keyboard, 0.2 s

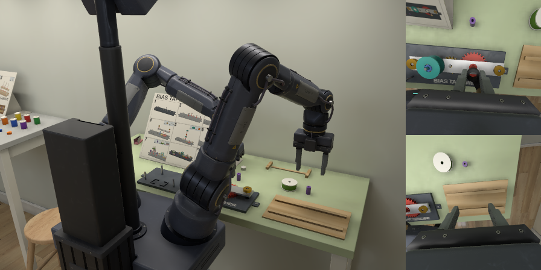R 328 511 983, 0 100 0, 88 0 -48, 65. L 73 568 1076, 7 99 12, 87 0 -49, 27. Base. Camera 663, -1 37 93, 100 2 0

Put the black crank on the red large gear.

L> d1 f9 w1 k1 q2 x10
